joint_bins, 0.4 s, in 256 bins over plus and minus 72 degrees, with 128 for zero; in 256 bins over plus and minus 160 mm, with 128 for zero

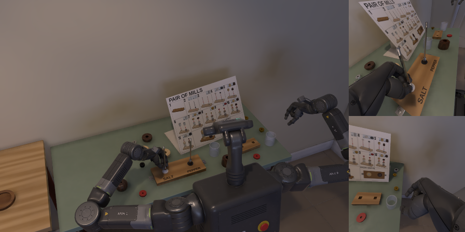R joints 118 107 -66 113 -77 83 -146, 371 -471 175, 12 37 -92, 95 -30 0, 16, tips 15 25 124, 15 69 125, 6 44 74, -10 40 66, -21 39 59. L joints 84 68 -56 122 105 -65 20, 421 161 58, -28 -33 -90, -76 64 1, 0, tips 15 -37 124, 24 -58 126, 6 -46 124, -10 -41 60, -22 -41 54. Torso joints 136. Base. Camera -531 452 1164, 73 -27 -63, -36 -93 -2

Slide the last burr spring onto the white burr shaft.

128 128 128 128 128 128 128 41 128 128 128 128 128 128 128 128 128 128 128 128 128 128 128 127 128 128 128 127 129 128 0 128 128 128 128 127 128 128 128 128 128 128 128 128 128 128 128 128 128 128
